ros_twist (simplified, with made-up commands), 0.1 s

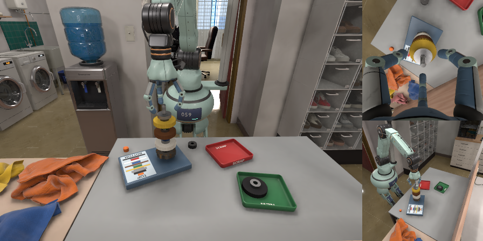R 476 -111 239, 1 0 -100, 95 30 1, 71, tips 0 -44 146, 37 22 147, -37 22 146. Base. Camera 1043 -61 480, -89 1 -46, 1 100 0

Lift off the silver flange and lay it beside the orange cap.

twist: {linear: {x: 0.000, y: -0.001, z: -0.035}, angular: {x: 0.00, y: 0.00, z: 0.00}}
gripper: {position: 0.068}
thumb: {thumb_x: 0.000, thumb_y: 0.021, thumb_z: 0.002}
index: {index_x: -0.022, index_y: -0.017, index_z: 0.001}
middle: {middle_x: 0.027, middle_y: -0.020, middle_z: 0.002}
cmd_vel: {linear: {x: 0.000, y: 0.000}, angular: {z: 0.00}}
